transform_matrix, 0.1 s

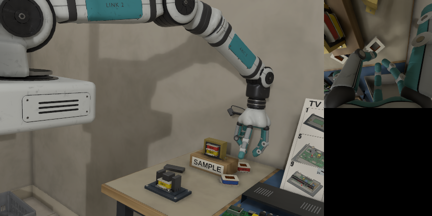R 757 -159 70, -1 1 -100, 48 -88 -1, 20, tips 0 -18 147, 113 -37 129, 10 15 147, -11 15 147, -109 -35 133. Base. Camera -153 -565 360, 73 66 -17, 68 -73 6
matrix: 0.876 0.482 -0.010 0.757 0.482 -0.876 0.006 -0.159 -0.006 -0.010 -1.000 0.070; gripper: 0.020; thumb: 0.000 -0.018 0.147; index: 0.113 -0.037 0.129; middle: 0.010 0.015 0.147; ring: -0.011 0.015 0.147; little: -0.109 -0.035 0.133
base: 0.000 0.000 0.000

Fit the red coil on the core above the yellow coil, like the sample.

matrix: 0.834 0.552 -0.002 0.762 0.552 -0.834 0.003 -0.160 0.000 -0.004 -1.000 0.058; gripper: 0.021; index: 0.112 -0.036 0.128; little: -0.113 -0.036 0.129
